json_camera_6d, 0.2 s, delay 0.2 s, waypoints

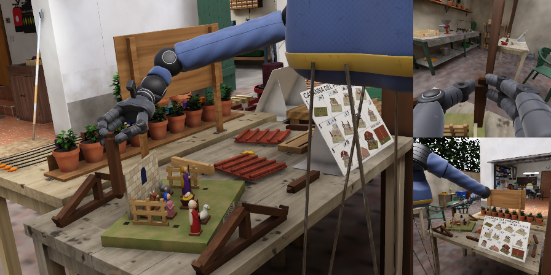R -236 -1 1182, -30 55 -78, -94 -2 34, 15, tips 0 -22 176, 15 13 177, -15 18 177. Base. Camera 554, -9 -96 -26
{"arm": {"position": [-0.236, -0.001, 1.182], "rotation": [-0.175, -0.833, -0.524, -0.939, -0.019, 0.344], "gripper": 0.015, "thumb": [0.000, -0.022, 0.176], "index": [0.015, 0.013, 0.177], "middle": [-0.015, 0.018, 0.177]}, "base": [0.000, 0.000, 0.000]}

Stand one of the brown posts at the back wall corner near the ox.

{"arm": {"position": [-0.230, 0.055, 1.197], "rotation": [-0.174, -0.831, -0.529, -0.937, -0.025, 0.348], "gripper": 0.001, "thumb": [0.000, 0.006, 0.163], "index": [0.015, -0.008, 0.167], "middle": [-0.015, -0.006, 0.166]}, "base": [0.000, 0.000, 0.000]}
